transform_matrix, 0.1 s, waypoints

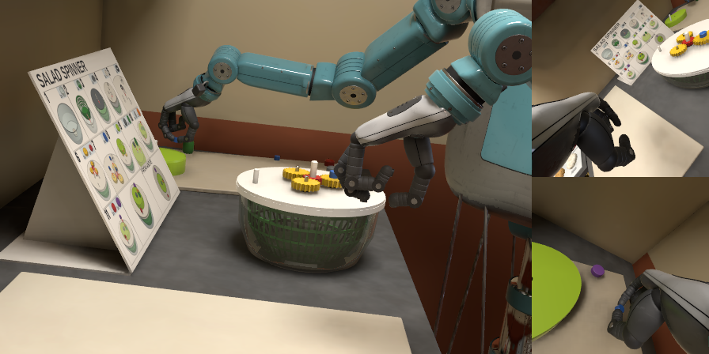R 247 -791 40, 0 -1 -100, 24 -97 1, 3, tips 18 33 107, 18 57 108, 7 45 63. L 572 47 175, 0 0 -100, -57 82 0, 10, tips 18 -29 107, 18 -65 108, 7 -44 74. Base. Camera 1218 541 402, -67 -70 -25, -74 66 11
right matrix: 0.971 0.238 0.001 0.247 0.238 -0.971 -0.010 -0.791 -0.001 0.010 -1.000 0.040; gripper: 0.003; thumb: 0.018 0.033 0.107; index: 0.018 0.057 0.108; middle: 0.007 0.045 0.063
left matrix: -0.822 -0.570 0.002 0.572 -0.570 0.822 -0.001 0.047 -0.001 -0.002 -1.000 0.175; gripper: 0.010; thumb: 0.018 -0.029 0.107; index: 0.018 -0.065 0.108; middle: 0.007 -0.044 0.074
base: 0.000 0.000 0.000

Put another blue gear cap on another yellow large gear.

right matrix: 0.930 0.368 -0.002 0.262 0.368 -0.930 -0.001 -0.743 -0.003 0.001 -1.000 0.059; gripper: 0.000; thumb: 0.018 0.038 0.104; index: 0.019 0.052 0.105; middle: 0.007 0.045 0.062
left matrix: -0.821 -0.570 0.010 0.572 -0.570 0.821 -0.010 0.047 -0.003 -0.014 -1.000 0.176; thumb: 0.018 -0.030 0.107
